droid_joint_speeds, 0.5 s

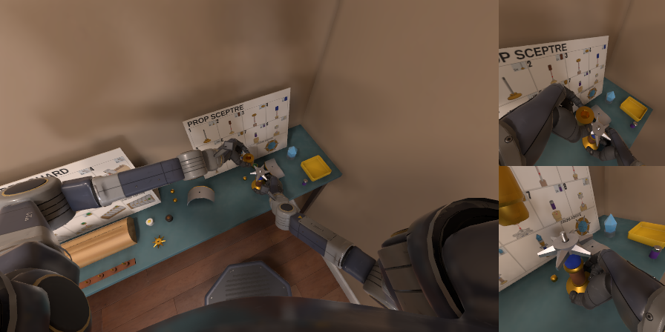R joints 89 19 -132 76 -51 -29 143, 474 -99 817, 45 55 -70, 78 -63 1, 28, tips 18 18 124, 16 78 125, 7 44 73, -10 40 65, -21 39 59. L joints 35 62 -108 93 23 -29 101, 493 -50 998, -4 -66 -75, -100 7 0, 21, tips 15 -22 124, 15 -70 125, 6 -45 63, -10 -42 56, -22 -42 51. Torso joints 725. Base. Camera 100 -8 1572, 53 -7 -85, -12 -99 0

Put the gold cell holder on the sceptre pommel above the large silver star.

[0.00, -0.01, 0.01, -0.03, -0.04, 0.02, 0.03, 0.86, 0.001, 0.007, -0.002, 0.001, -0.006, -0.002, 0.000, 0.000, -0.008, 0.000, 0.000, -0.008, 0.002, 0.003, -0.007, -0.10, -0.11, 0.07, -0.02, -0.09, -0.09, 0.02, 0.94, 0.000, 0.000, 0.000, 0.000, 0.000, 0.000, 0.000, 0.000, 0.000, 0.000, 0.000, 0.000, 0.000, 0.000, 0.000, 0.000, 0.000, 0.000, 0.000]
